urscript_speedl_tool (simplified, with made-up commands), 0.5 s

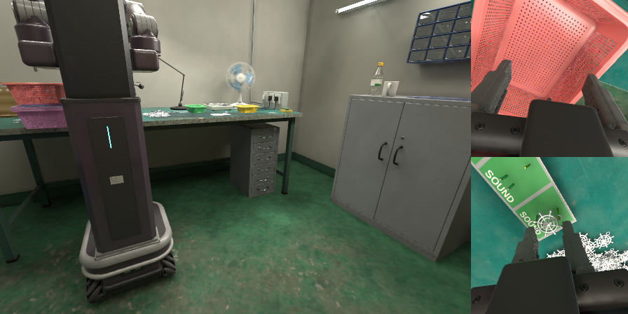R -688 158 1454, 0 100 0, -6 0 100, 34. L -920 -51 1143, 1 100 0, 79 0 61, 94. Base. Camera 963, 1 32 95, 100 -2 0

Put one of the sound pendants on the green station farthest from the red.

right: speedl(in_tool([0.001, 0.000, 0.022, 0.00, 0.00, 0.00]), a=5)
right: rq_move(179)
left: speedl(in_tool([0.000, 0.000, 0.000, 0.00, 0.00, 0.00]), a=5)
left: rq_move(0)
set_base([0.000, 0.000, 0.000])
